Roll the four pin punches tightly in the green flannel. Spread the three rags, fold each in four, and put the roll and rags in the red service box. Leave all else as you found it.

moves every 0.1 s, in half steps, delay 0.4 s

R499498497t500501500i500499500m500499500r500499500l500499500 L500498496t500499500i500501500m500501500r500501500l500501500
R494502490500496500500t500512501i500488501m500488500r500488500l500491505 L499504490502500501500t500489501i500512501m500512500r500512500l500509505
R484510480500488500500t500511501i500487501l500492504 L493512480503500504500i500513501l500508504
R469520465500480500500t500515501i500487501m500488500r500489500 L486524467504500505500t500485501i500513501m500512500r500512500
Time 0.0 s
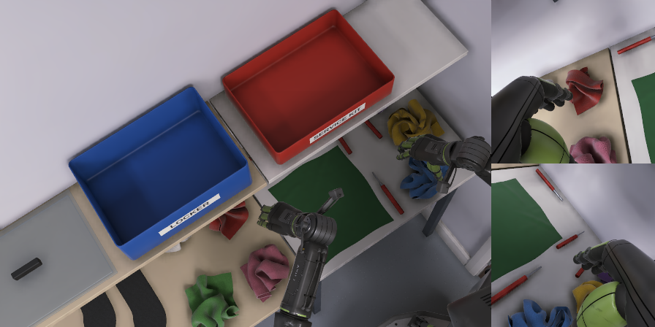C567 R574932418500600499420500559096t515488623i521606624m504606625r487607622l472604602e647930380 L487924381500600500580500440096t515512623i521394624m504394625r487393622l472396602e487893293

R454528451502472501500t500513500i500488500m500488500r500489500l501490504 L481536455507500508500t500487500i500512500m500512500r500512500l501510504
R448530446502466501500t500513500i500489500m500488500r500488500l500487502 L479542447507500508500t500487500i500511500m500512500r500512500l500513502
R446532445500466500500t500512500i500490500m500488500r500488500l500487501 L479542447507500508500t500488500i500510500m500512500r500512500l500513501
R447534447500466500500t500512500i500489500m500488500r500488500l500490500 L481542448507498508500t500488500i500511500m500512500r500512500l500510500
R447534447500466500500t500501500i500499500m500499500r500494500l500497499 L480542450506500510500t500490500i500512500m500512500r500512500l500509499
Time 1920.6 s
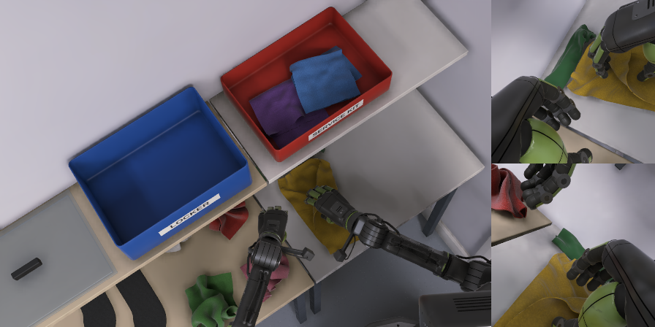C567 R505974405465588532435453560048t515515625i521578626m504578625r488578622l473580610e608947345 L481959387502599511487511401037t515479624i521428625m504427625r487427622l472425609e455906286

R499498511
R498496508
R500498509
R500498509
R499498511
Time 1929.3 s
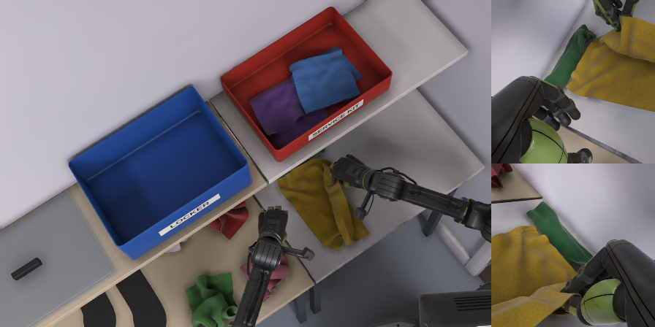C567 R521967423479596516424474559000t513541625i520550626m503552626r487547621l472549609e622930376 L481959387502599511487511401037t515479624i521428625m504427625r487427622l472425609e455906286

hold
R499494502504494497500 L503498495
R496490503505488496500 L505498491500498500500
R494486506503484495500 L505498487500496500500
R492482507506480494500 L506496485500494500500
R491480509507476492500 L506496485500494500500
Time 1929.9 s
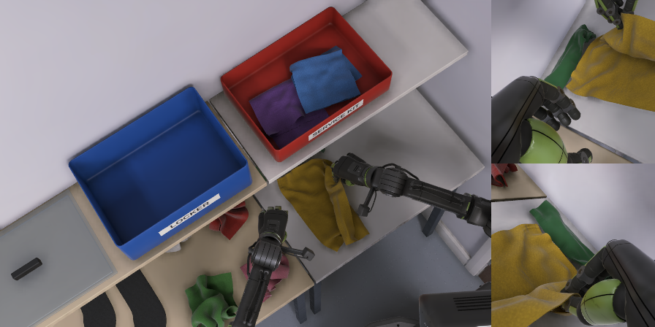C567 R522967424480597513421476557000t513541625i520550626m503552626r487547621l472549609e623929378 L481959387502599511487511401037t515479624i521428625m504427625r487427622l472425609e455906286

R493482508507476492500 L507498483500494500500
R493480508507476492500 L507500483
R492480507507476492500 L509498484500496500500
R489482508507478492500 L507498483
R487484507507478492500 L508498482499496502500
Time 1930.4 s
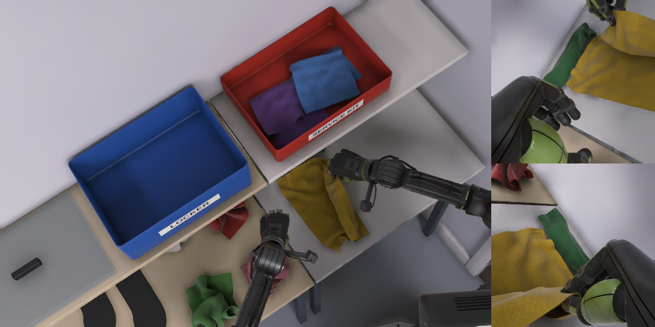C567 R520964426483597515412478541000t513541625i520550626m503552626r487547621l472549609e622923383 L483958384501599511491511401037t515479624i521428625m504427625r487427622l472425609e455907283

R485484506508478491500 L508498482
R484484505508478491500e475472520 L508498482
R484484505509478491500t505531485 L507498483
R484484505509476491500 L507498483
R484486505509476491500 L508498482
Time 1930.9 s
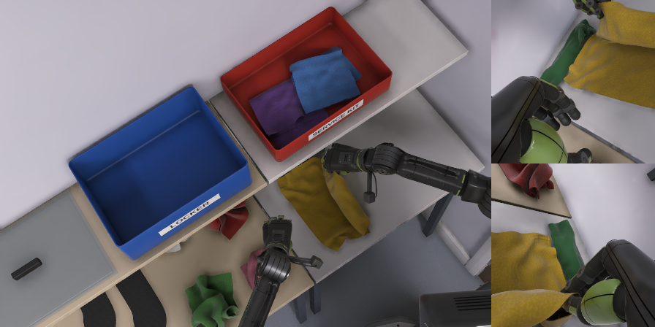C567 R518960429486597518404483522000t513541625i520550626m503552626r487547621l472549609e618916389 L484959380501599510494510401037t515479624i521428625m504427625r487427622l472425609e454908280

R484486505508478493500 L508498482
R486488504507484492500 L508496486
R492492502506488494500 L506498490
R497494501
hold
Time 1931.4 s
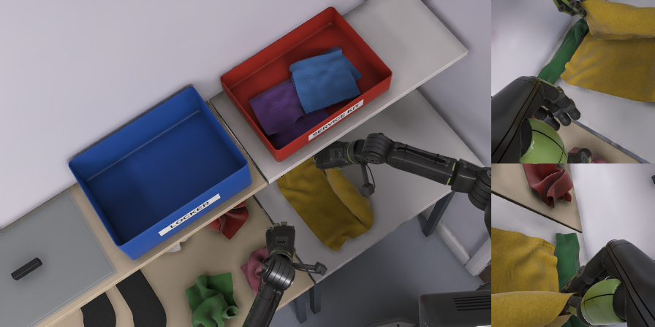C567 R513956431490597524400490499000t513541625i520550626m503552626r487547621l472549609e611910394 L486959376500599510495510401037t515479624i521428625m504427625r487427622l472425609e454908276

hold
hold
hold
hold
hold
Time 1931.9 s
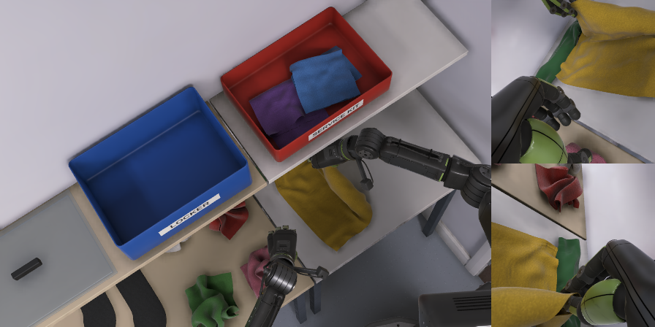C567 R511955432492596527401495487000t513541625i520550625m503552626r487547621l472549609e607908395 L487959373500599510495510401037t515479624i521428625m504427625r487427622l472425609e454908275

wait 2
R507500499497502501500 L510498499500494500500t500498500m500501500r500503500l500503500
R513502501496506503500 L518498501500486500500t501489498i500504499m500503499
R519502504493512505500 L529498502500478500500t500497500i500501500m500501500r500502500
R525502505492516507500 L535498503500474500500t501487497i500506499m500504499
R528504504492516507500 L537498504500472500500t500500501i500500501m500501500
R527504506490516506500 L537498504500470500500t501489497i500505499m500504499
R525504505490516506500 L537498503498470499500t499508502i500498501m500499501
R525504505492516507500 L535500503498470499500m500499501
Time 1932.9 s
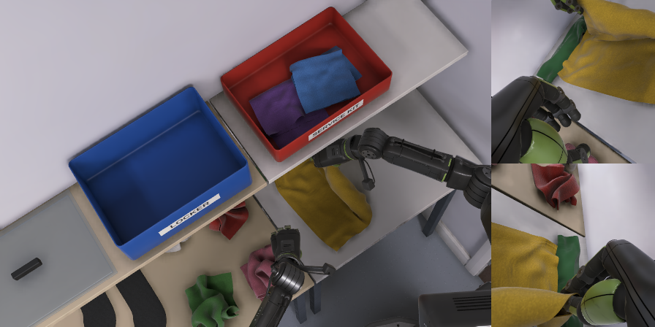C567 R513955433491597524401493493000t513541625i520550626m503552626r487547621l472549609e609909394 L490959374500600510505510401028t516473623i521430624m504429625r487430622l472427609e456912276

R527506506492516507500 L536502506499472502500e537524541
R528508504492514507500 L537506507497472501500e540522543
R529512505493512505500 L537508507498472499500e544524541
R529514505493512505500 L538512510497472498500
R530514503492512507500 L538514510497472498500
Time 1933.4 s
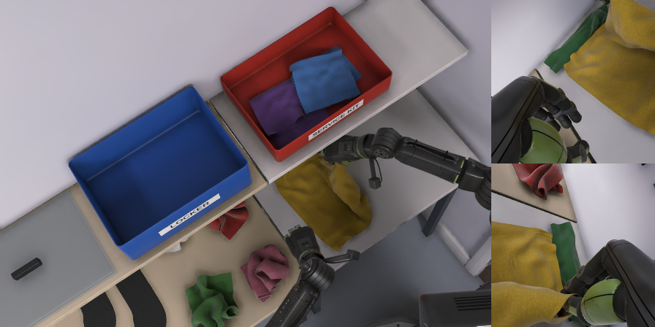C567 R519957434489598518401488507000t513541625i520550626m503552626r487547621l472549609e617911393 L499959375498600509530509405023t516470623i521432625m504431625r487430622l472427609e465921285

R529514502492512507500 L538514510498474499500
R530514503494512506500 L536514509498474499500
R528512504494512506500 L535512511497474498500
R523510504494508506500 L528510507497478498500
R516508500495506504500 L520506505498484499500
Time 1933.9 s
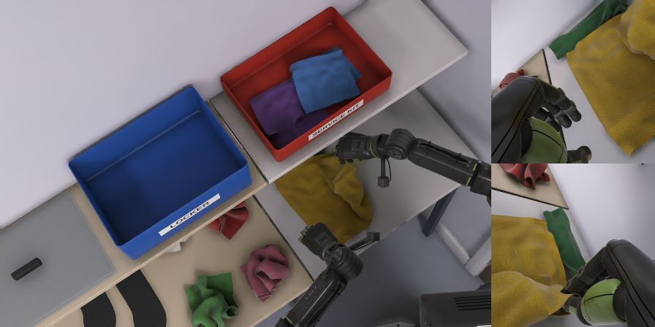C567 R527961436485598511404482522000t514541625i520550626m503552626r487547621l472549609e624913391 L510962378497600506557506418031t515476624i521430625m504430625r487430622l472427609e477927296

R507502499 L509502500
hold
hold
hold
L501498498
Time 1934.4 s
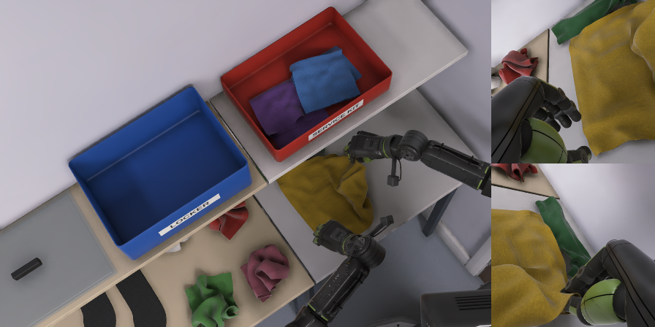C567 R534965437480598507408479532000t514541625i520550626m503552626r487547621l472549609e630915388 L519965381498600503573504432031t515476624i521430625m504430625r487430622l472427609e490931303

hold
R500498496
R498498495
hold
hold
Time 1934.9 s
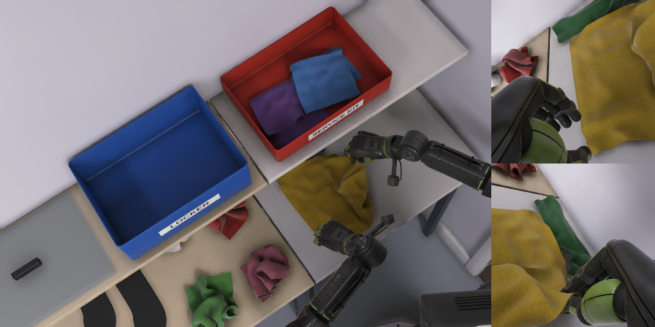C567 R534965437480598507408479533000t514541625i520550626m503552626r487547621l472549609e630915388 L519966381498600503573503432031t515476624i521430625m504430625r487430622l472427609e490931304

R499496497
hold
L498502499
L496510503
L495520504499498497500
L495528504497498496500
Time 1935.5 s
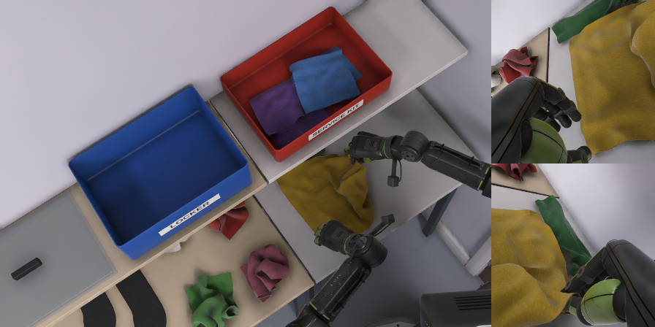C567 R534965437480598507408479533000t514541625i520550626m503552626r487547621l472549609e630915388 L519966381498600503573504432031t515476624i521430625m504430625r487430622l472427609e490931304

L495530504e502500501
L495528504498500499500e499498502
L496524503
L500516500
L499508497
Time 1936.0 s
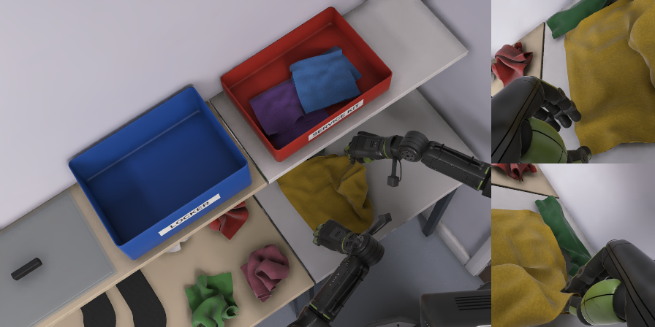C567 R534965437480598507408479533000t514541625i520550626m503552626r487547621l472549609e630915388 L518971383499600501574501433031t515476624i521430625m504430625r487430622l472427609e491932303

hold
hold
hold
hold
hold
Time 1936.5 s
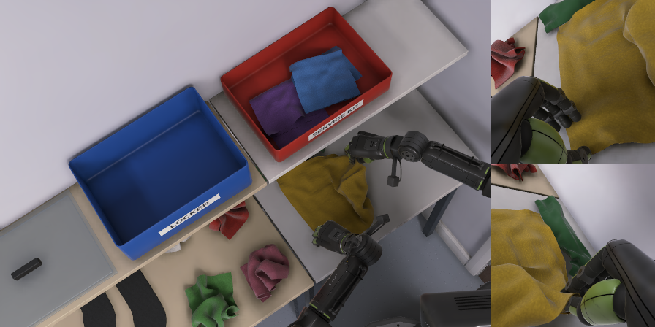C567 R534965437480598507408479533000t514541625i520550626m503552626r487547621l472549609e630915388 L518976383499600500574501433031t515476624i521430625m504430625r487430622l472427609e492932303

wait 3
L499500497
L499502497
L499504497
L499504497
L499504497
L499504497
L499504497
hold
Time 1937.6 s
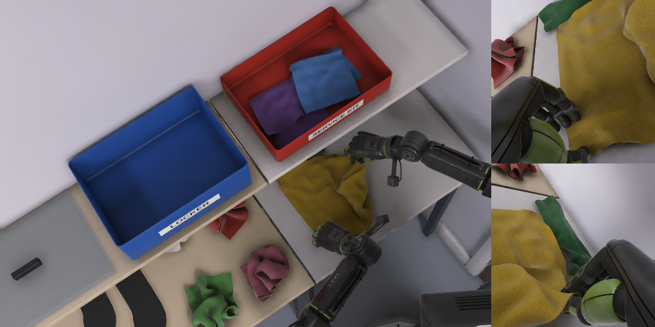C567 R534965437480598507408479533000t514541625i520550626m503552626r487547621l472549609e630915388 L518977383499600501574501433031t515476624i521430625m504430625r487430622l472427609e492933303

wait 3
Lt500495500i500504500m500504500r500505500l500505500
hold
Li500504500m500505500r500505500l500505500
L500504496498500499500t501495500i500505500m500504500r500505500l500505500
Lm500504500r500505500l500505500
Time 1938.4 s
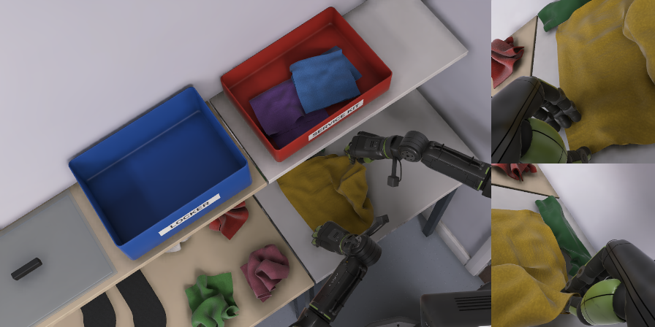C567 R534965437480598507408479533000t514541625i520550626m503552626r487547621l472549609e630915388 L518977384499600501574501433031t515477624i521431625m504431625r487430622l472427609e492933303

Lt501495500i500505500m500504500r500505500l500506500
Lt500496500i500505500m500504500r500505500l500506500
L500502496t500496500i500505500m500504500r500505500l500506500
Lt500495500i500505500m500504500r500505500l500506500
L500504496t500495500i500505500m500504500r500505500l501506500
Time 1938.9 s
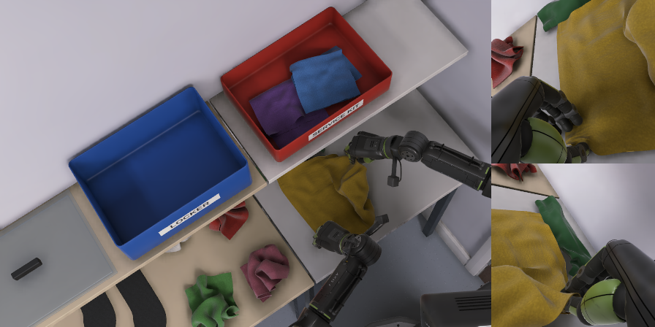C567 R534965437480598507408479533000t514541625i520550626m503552626r487547621l472549609e630915388 L518977384500600500574501433021t515471624i521436625m504436625r487437622l472434609e492933303

Lt500495500i500505500m500504500r500505500l501506500
Lt500494500i500506500m500505500r500505500l500506500
Lt501493499i500506499m500505500r500505500
Lt501493499i500507499m500505500r500505500
Lt501492500i500506499m500505500
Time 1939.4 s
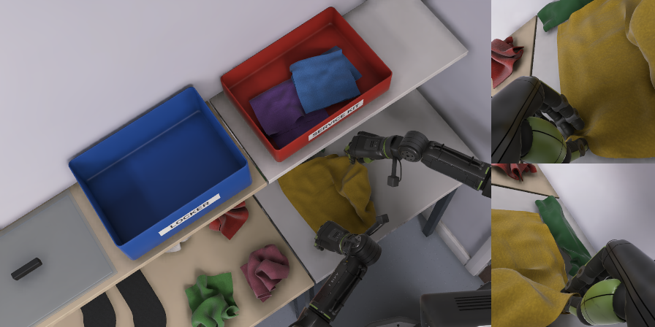C567 R534965437480598507408479533000t514541625i520550626m503552626r487547621l472549609e630915388 L518977384500600501574501433009t515466625i521442626m504442625r487444622l472444609e492933303

L498504495t501497499m500506499
L498504495t501489497i499507498m500503499
Lt502476491i499512496m500507497
L500504496t504465485i498516493m501509496
Lt504463483i498518492m501510495
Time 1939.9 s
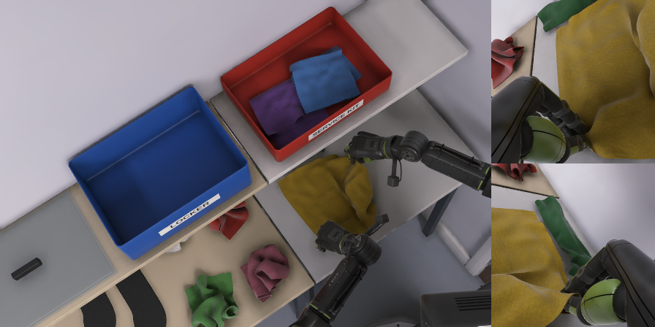C567 R534965437480598507408479533000t514541625i520550626m503552626r487547621l472549609e630915388 L518977384500600501574501433000t514462626i521448626m504448626r487452622l472450610e492933303

Lt504463483
hold
hold
hold
hold
hold
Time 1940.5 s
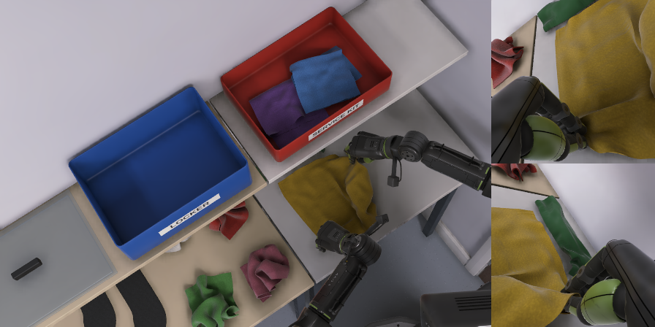C567 R534965437480598507408479533000t514541625i520550626m503552626r487547621l472549609e630915388 L518977384500600500574500433000t514462626i520450625m504449626r487453622l472451610e492933303

hold
hold
hold
L498504495
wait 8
L498500495500502500500
L499496493500504500500
L500488491500506500500
L500480491502508501500
L500476491502508501500
L498478492500508500500
L498480495500506500500
L500486496502504501500
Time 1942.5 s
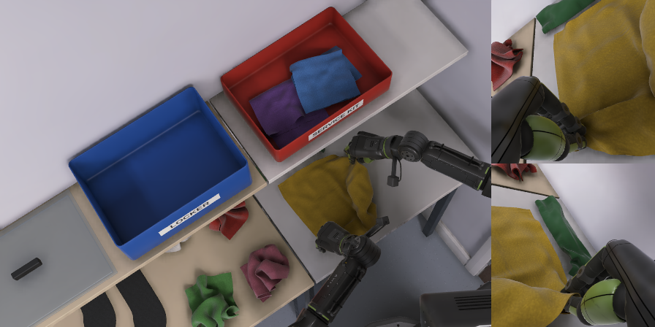C567 R534965437480598507408479533000t514541625i520550626m503552626r487547621l472549609e630915388 L518976383500600500571500430000t514462626i520450625m504449626r487453622l472451610e491933302

L500492496
hold
hold
hold
hold
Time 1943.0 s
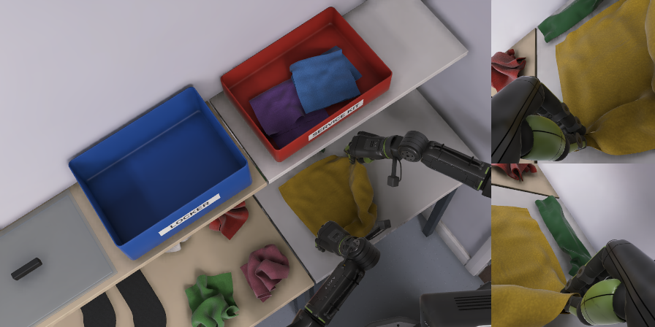C567 R534965437480598507408479533000t514541625i520550626m503552626r487547621l472549609e630915388 L518971382499600501567502426000t514462626i520450625m504449626r487453622l472451610e488932301

R503500495 L498498492500504500500
R505504491500502500500 L497496485500508500500
R508508491 L494494478500512500500
R509508489500504500500 L492494473502516501500
R510510487 L490494469502518501500
R510512487500502500500 L492494470502518501500
R510510487500504500500 L492494470502516501500
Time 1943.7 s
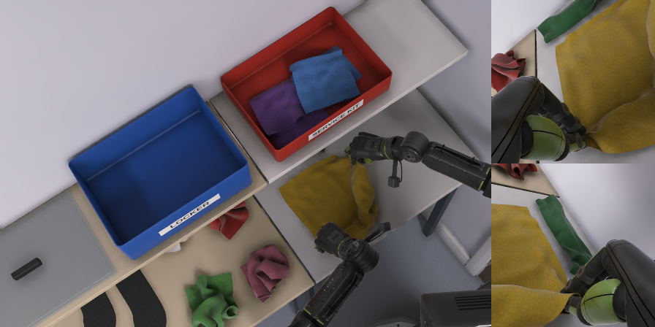C567 R535965437480598507408479533000t514541625i520550626m503552626r487547621l472549609e631916388 L517971381499600501566502425000t514462626i520450625m504449626r487453622l472451610e486932300

R511510485 L492494470500516500500
R509510484501504498500 L492496470500516500500e467486473
R508508486 L492496470502516501500
R508508486500502500500 L492496470502516501500
R508506486500504500500 L492496470500516500500
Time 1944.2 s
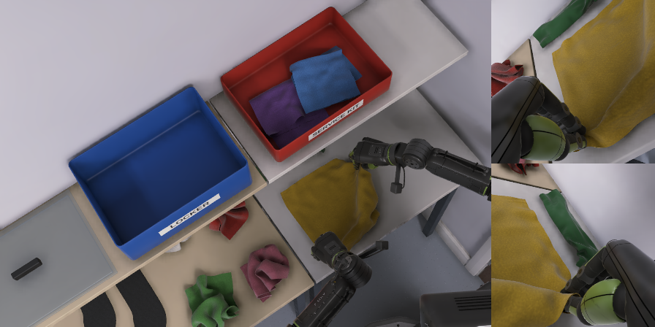C567 R537969434480598507409479536000t514541625i520550626m503552626r487547621l472549609e634917386 L515970373498600503552504415000t514462626i520450625m504449626r487453622l472451610e479931291

R507506488 L493496476501512498500
R506504490 L496496482503508499500
L497498489
L498498495500502500500
hold
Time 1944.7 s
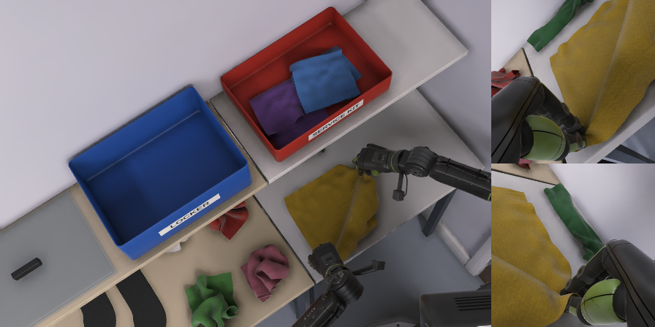C567 R540972430481598508410480539000t514541625i520550626m503552626r487547621l472549609e637918383 L513969365498600504538504408000t514462626i520450625m504449626r487453622l472451610e471927283

hold
R499498497l500501501
Rt504520491i500491496m501497497r499506501l499506501
Rt502499498i501507500m501509499r500511501l499514501
Rt501484500i501517501m501515500r499520501l500521500
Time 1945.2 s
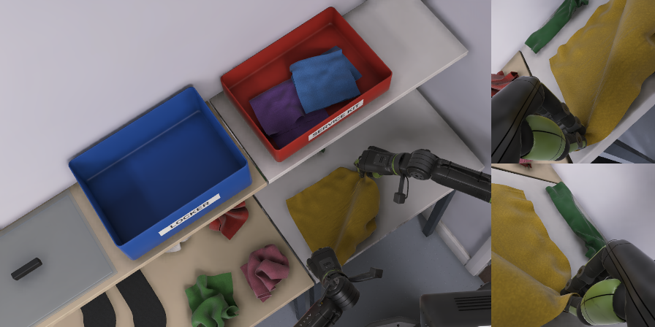C567 R541973429481598508410480539000t514541625i520550626m503552626r487547621l472549609e638919383 L513969363499600505535505406000t514462626i520450625m504449626r487453622l472451610e469927280

Rt501481500i500520500m500517500r500515500l501516500
Rt501482500i500516499r501509499
Rt500493500i500506499m500505500r501506499l501504499
Rm500501500
hold
Rl500501500
